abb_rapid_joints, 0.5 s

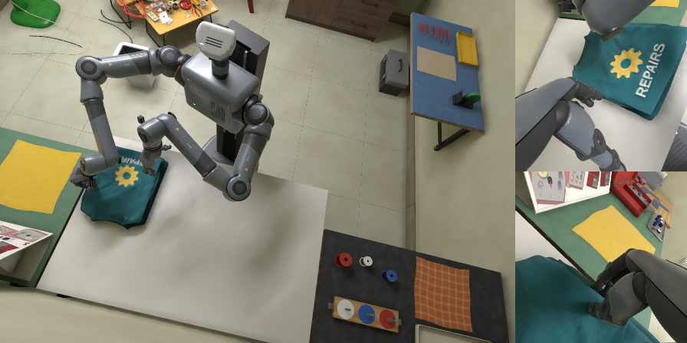R joints 81 61 -96 98 63 -78 122, 638 -261 73, -5 9 -99, 50 -86 -10, 20, tips 17 29 124, 25 65 125, 6 65 125, -14 66 121. L joints 72 35 -53 123 77 -109 85, 408 -41 229, -43 10 -90, -88 14 44, 96, tips 17 13 122, 29 -106 123, 6 -107 124, -18 -107 121. Torso joints 623. Base. Camera 675 445 1324, -38 -11 -92, -54 83 13
T_ROB_R: MoveAbsJ [80.6,60.6,-96.3,97.8,62.6,-78.4,121.7], vmax, fine, tool0;
T_ROB_R: g_MoveTo 20.1;
T_ROB_R: Set_thumb [16.7,28.6,123.8];
T_ROB_R: Set_index [25.2,65.2,124.7];
T_ROB_R: Set_middle [5.6,65.2,124.6];
T_ROB_R: Set_ring [-14.3,66.0,121.0];
T_ROB_L: MoveAbsJ [72.0,34.9,-53.1,123.5,77.4,-109.2,85.5], vmax, fine, tool0;
T_ROB_L: g_MoveTo 96.0;
T_ROB_L: Set_thumb [16.9,12.9,121.9];
T_ROB_L: Set_index [29.1,-106.5,123.3];
T_ROB_L: Set_middle [5.6,-107.1,124.4];
T_ROB_L: Set_ring [-18.0,-107.2,121.3];
Set_torso [623.1];
Set_base [0.0,0.0,0.0];

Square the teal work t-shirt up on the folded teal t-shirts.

T_ROB_R: MoveAbsJ [80.6,59.3,-97.8,98.3,58.9,-80.4,124.6], vmax, fine, tool0;
T_ROB_R: g_MoveTo 20.4;
T_ROB_R: Set_thumb [17.2,28.4,123.7];
T_ROB_R: Set_index [24.9,65.4,124.8];
T_ROB_R: Set_middle [5.6,65.3,124.6];
T_ROB_R: Set_ring [-14.4,65.9,121.1];
T_ROB_L: Set_thumb [16.8,13.0,122.1];
T_ROB_L: Set_index [29.5,-106.3,122.9];
T_ROB_L: Set_middle [5.6,-107.5,124.6];
T_ROB_L: Set_ring [-18.2,-107.1,120.5];
